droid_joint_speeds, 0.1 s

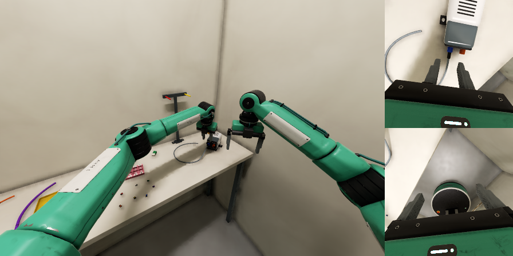R joints 86 20 -62 83 82 -116 61, 639 -85 1037, 0 0 -100, 0 -100 0, 110. L joints 90 12 -82 50 -102 83 -155, 825 88 951, 25 -5 -97, -23 -97 -1, 36. Torso joints 549. Camera 146 21 1370, 86 21 -46, 23 -97 0

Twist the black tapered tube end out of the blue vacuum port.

[0.00, 0.00, 0.00, 0.01, 0.00, 0.00, 0.00, 0.00, -0.16, -0.04, -0.07, -0.09, -0.08, -0.22, -0.06, 0.74, 0.000]
